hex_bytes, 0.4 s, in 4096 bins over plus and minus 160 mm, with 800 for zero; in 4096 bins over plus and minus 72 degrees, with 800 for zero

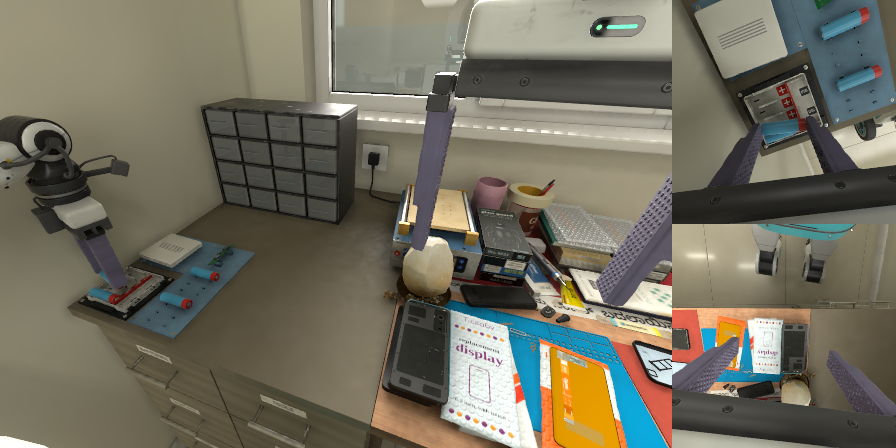R 141 143 178, 0 100 0, -89 0 46, 128. L -442 368 403, -3 100 1, 84 3 -55, 64. Base. Camera 429, 0 53 85, 100 0 0

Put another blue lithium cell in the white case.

8008008008008008000007F379485F8068026C18BD800800800
